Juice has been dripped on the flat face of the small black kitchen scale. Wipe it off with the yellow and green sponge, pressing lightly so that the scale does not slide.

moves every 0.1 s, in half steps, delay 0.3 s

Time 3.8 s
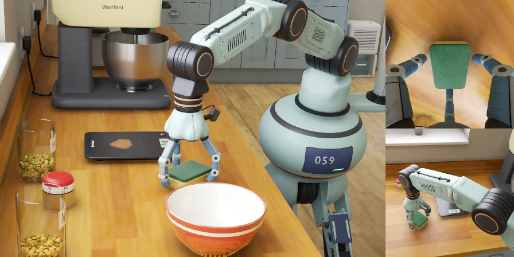C520 R506642567500600500531500405100t500442647i550529647m450529647e561567633

Ri490494500m510494500
Rt500511500i490494500m510494500
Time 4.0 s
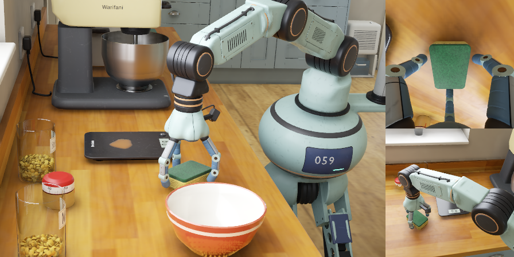C520 R506642567500600500531500405090t500448647i546526647m454526647e561566633

Rt500511500i489494500m511494500
Rt500512500i489494500m511494500
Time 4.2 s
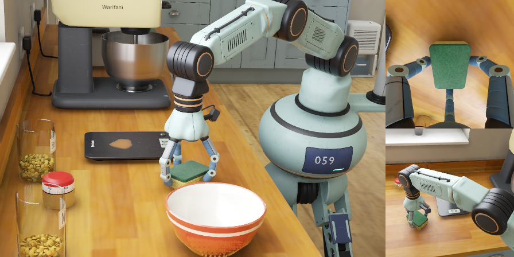C520 R506642567500600500531500405078t500453647i541523647m459523647e561566633

Rt500513499i489494499m511494499
Rt500505498i494497498m506497498
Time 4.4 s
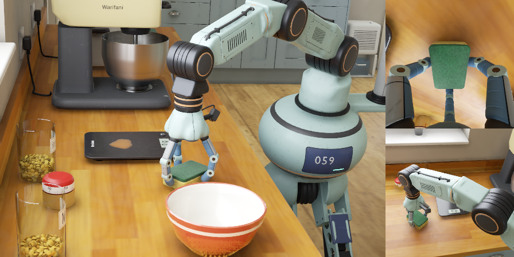C520 R506642567500600500531500405070t500457647i537521647m463521647e561566633

Rt500509498i489494497m511494497
Rt500509498i489493497
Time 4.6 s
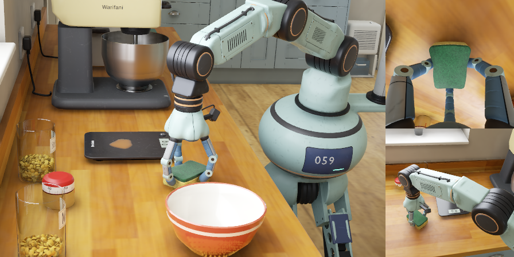C520 R506642567500600500531500405062t500461648i534520648m466519648e561566633

Rt500509498
hold
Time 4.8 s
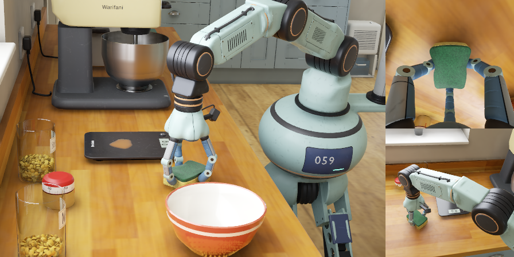C520 R506642567500600500531500405059t500463647i533519647m468519647e561566633

Rt500507498m509495497
hold
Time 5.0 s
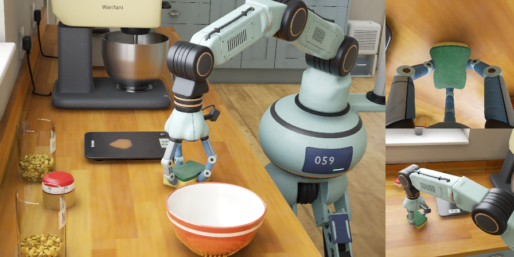C520 R506642567500600500531500405053t500466647i530518647m470517647e561566633

R500496500
R500476500
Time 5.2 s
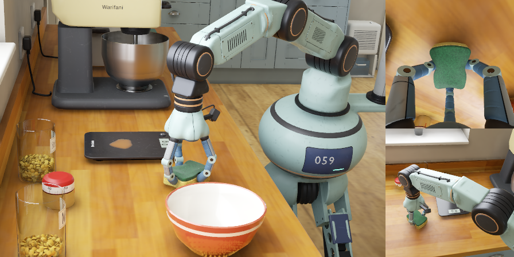C520 R506642567500600500531500405052t500467646i530517647m471517647e561566633

R497454503500502500500
R486444517
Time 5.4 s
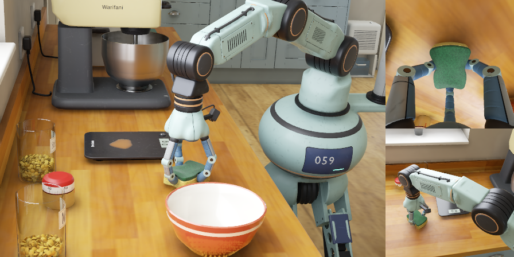C520 R506642567500600500531500405051t500467646i530517647m472517646e561566633

R473446533
R456466553
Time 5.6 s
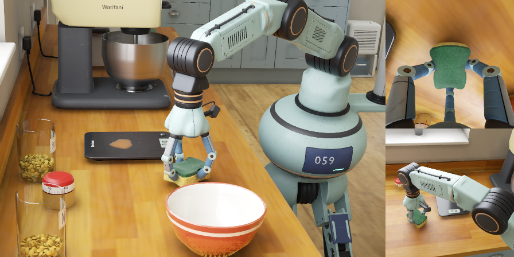C520 R506638567500600500531500405051t500467646i530517647m472516646e561566633

R442488570
R435498578
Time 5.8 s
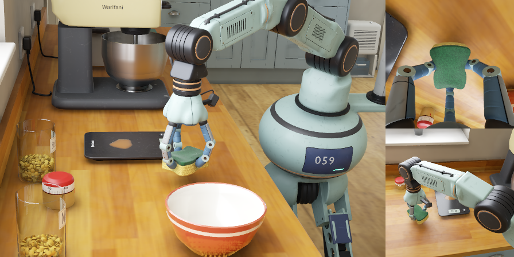C520 R504632569500600500530500405051t500467646i530517647m472516646e561564634

R437500579
R437502579
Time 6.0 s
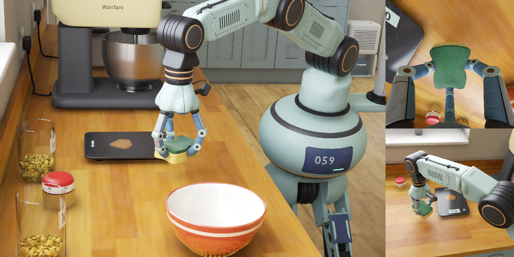C520 R499629576500600500530500405051t500467646i530517647m472516646e559561637

R438504575
R445516566
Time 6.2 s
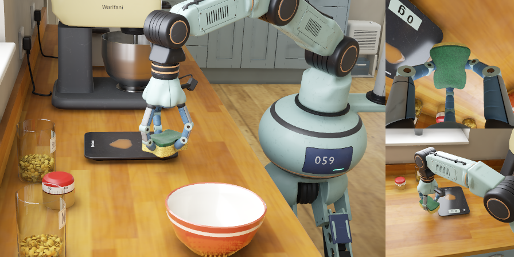C520 R491629584500600500530500405051t500467646i530517647m472516646e556559641

R455526555
R471528537
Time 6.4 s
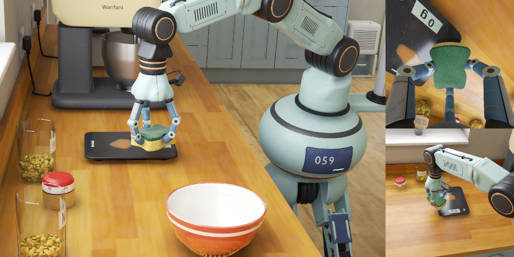C520 R485629593500600500530500405051t500467646i530517647m472516646e553558645

R483526522
R493516508
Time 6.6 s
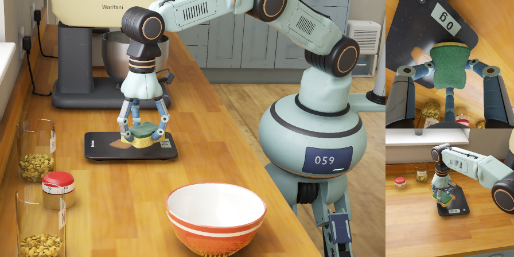C520 R478632601500600500530500405050t500467646i530517647m472516646e548558649

R497506501
hold
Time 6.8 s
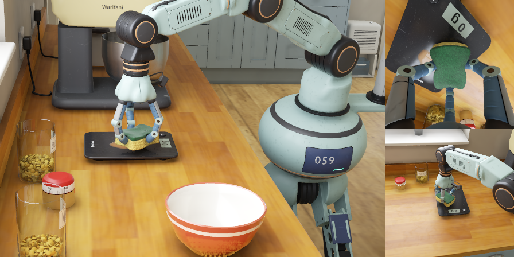C520 R476634603500600500530500405050t500467646i530517647m472516646e548559650

hold
hold
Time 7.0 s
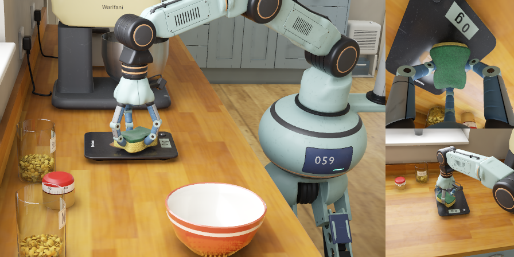C520 R476636604500600500530500405050t500467646i530517647m472516646e547559650

R501508498
R498516499
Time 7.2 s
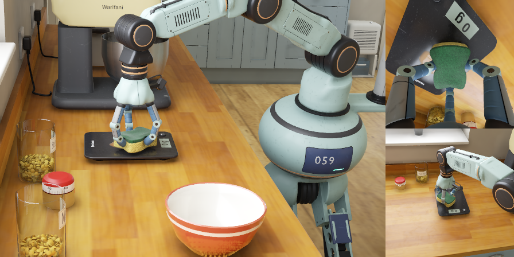C520 R475636604500600500530500405050t500467646i530517647m472516646e547560650

R489514509
R476508522
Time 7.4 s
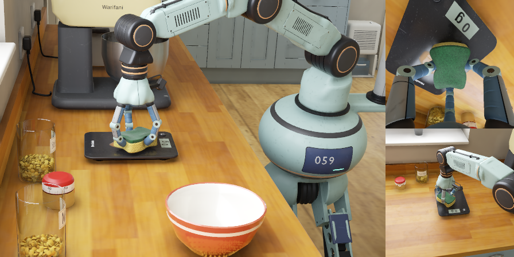C520 R475636604500600500530500405050t500467646i530517647m472516646e547559650

R467504531
R459502537
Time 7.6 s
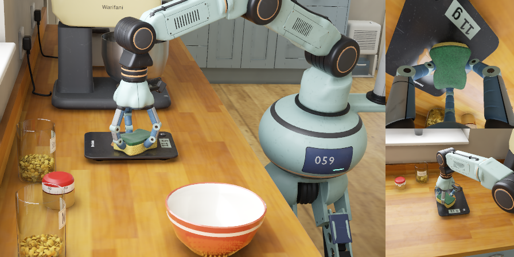C520 R475638604500600500530500405050t500467646i530517647m472517646e547560650

R458502539
R458502539
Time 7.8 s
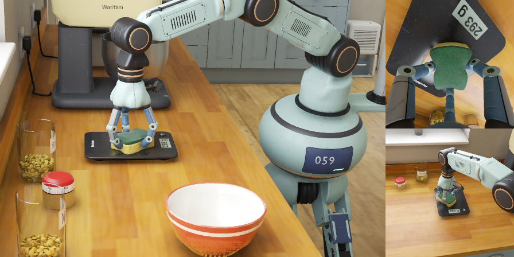C520 R472638606500600500530500405050t500468646i529517647m472517646e545561651

R462504534
R470502528
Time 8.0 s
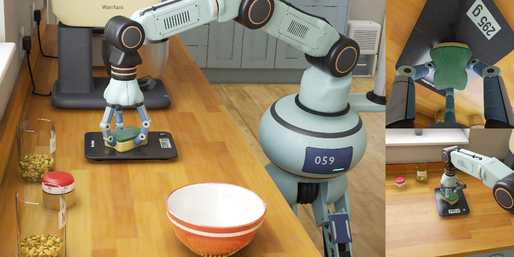C520 R467638611500600500530500405050t500468646i529517647m472517646e541565654

R494502506
R518502485
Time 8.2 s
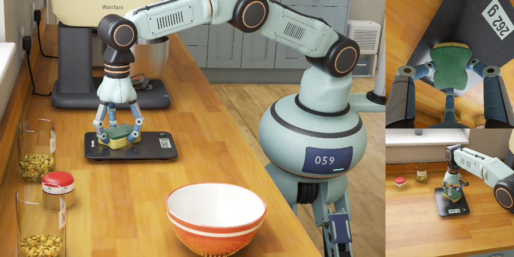C520 R464638614500600500530500405050t500468646i529517647m472517646e540566655

R533502471
R539502464i492496498
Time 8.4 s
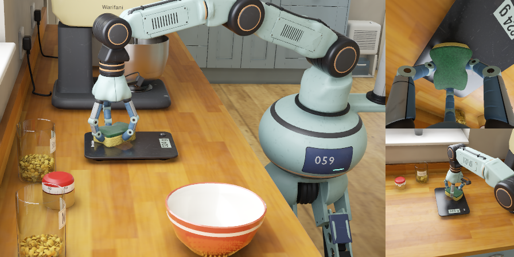C520 R462638616500600500530500405050t500468646i529517647m472517646e538568656

R539502462
R540502460
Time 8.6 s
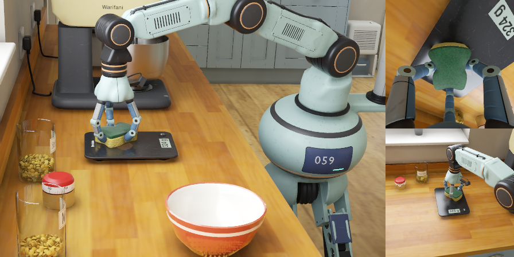C520 R465638613500600500530500405049t500468646i529516647m472516646e540566655

R536502465
R530502472
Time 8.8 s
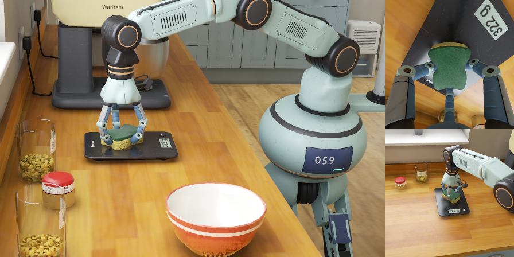C520 R468638610500600500530500405049t500468646i529516646m472516646e542564654

R516502484
hold
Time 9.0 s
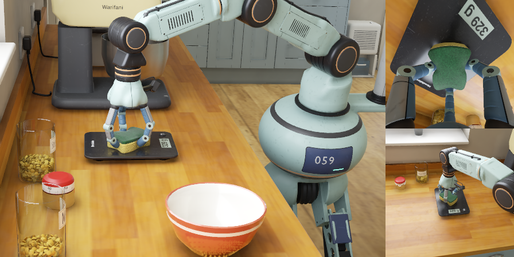C520 R473638606500600500530500405049t500468646i529517646m472516646e544562652

hold
R500502500
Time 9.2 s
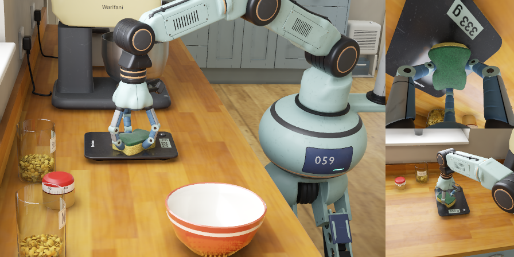C520 R475638603500600500530500405049t500468646i529516646m472516646e546561650

R501498498
R507480492
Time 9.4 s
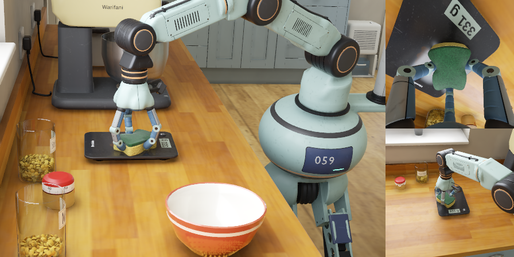C520 R475638603500600500530500405049t500468646i529516646m472516646e547561650

R514464483
R527458467
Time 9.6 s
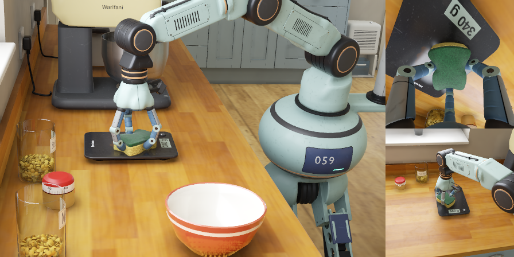C520 R476638603500600500530500405049t500468646i529516646m472516646e547561650

R541462450
R555476434
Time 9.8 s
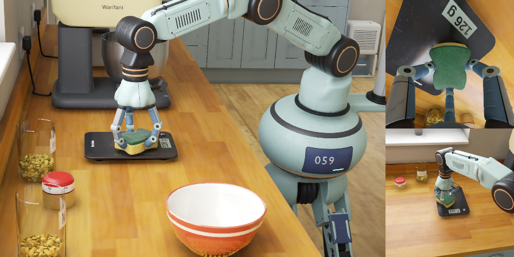C520 R477636602500600500530500405049t500468646i529517647m472516646e547560650

R564492424
R568500419
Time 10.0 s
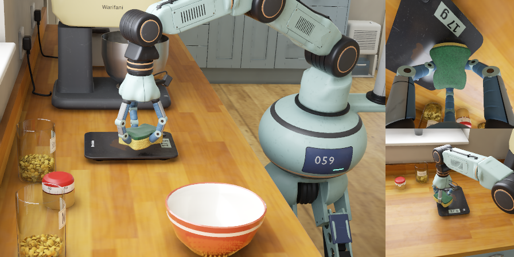C520 R481630596500600500530500405049t500468646i529517647m472516646e550558647

R568502419498498499500
R566504420
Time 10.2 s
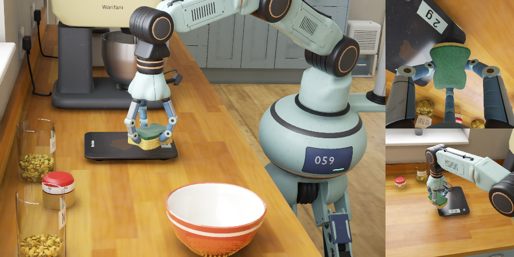C520 R488629588500600500530500405049t500468646i529517647m472516646e554558644

R564512424
R545534445
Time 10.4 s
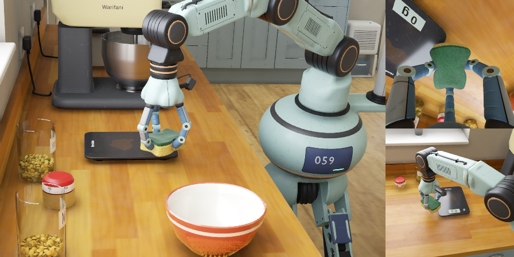C520 R494629581500600500530500405049t500468646i529517647m472516646e556559642

R522554471
R507554492
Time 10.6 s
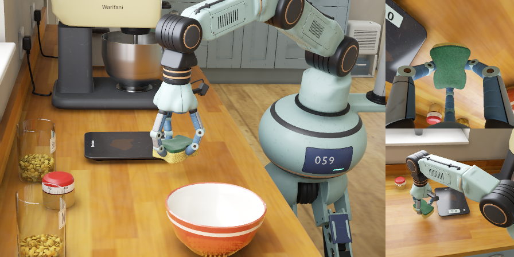C520 R503630571500600500531500405049t500468646i529517647m472516646e560562636

R503542497
R501522498
